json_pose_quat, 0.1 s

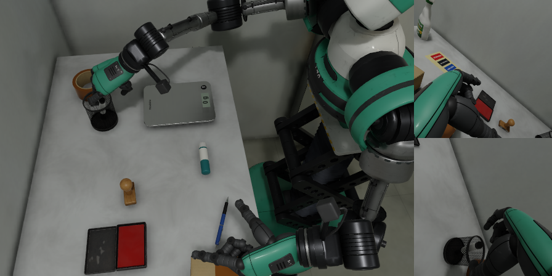R 657 -37 162, 23 -33 -91, 89 45 6, 41, tips 16 8 119, 15 84 119, 6 43 74, -10 40 66, -22 39 59. L 425 386 257, 60 -71 -37, -74 -67 9, 72, tips 15 12 123, 15 -106 124, 6 -43 74, -10 -40 66, -21 -39 60. Camera 476 602 841, -7 -58 -81, -99 11 1
{"right": {"position": [0.657, -0.037, 0.162], "rotation": [0.190, 0.516, 0.831, -0.083], "gripper": 0.041, "thumb": [0.016, 0.008, 0.119], "index": [0.015, 0.084, 0.119], "middle": [0.006, 0.043, 0.074], "ring": [-0.010, 0.040, 0.066], "little": [-0.022, 0.039, 0.059]}, "left": {"position": [0.425, 0.386, 0.257], "rotation": [0.260, 0.768, -0.311, 0.496], "gripper": 0.072, "thumb": [0.015, 0.012, 0.123], "index": [0.015, -0.106, 0.124], "middle": [0.006, -0.043, 0.074], "ring": [-0.010, -0.040, 0.066], "little": [-0.021, -0.039, 0.060]}}

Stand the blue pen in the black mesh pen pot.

{"right": {"position": [0.618, 0.001, 0.151], "rotation": [0.148, 0.563, 0.811, -0.053], "gripper": 0.027, "thumb": [0.016, 0.018, 0.106], "index": [0.016, 0.074, 0.108]}, "left": {"index": [0.016, -0.106, 0.124]}}
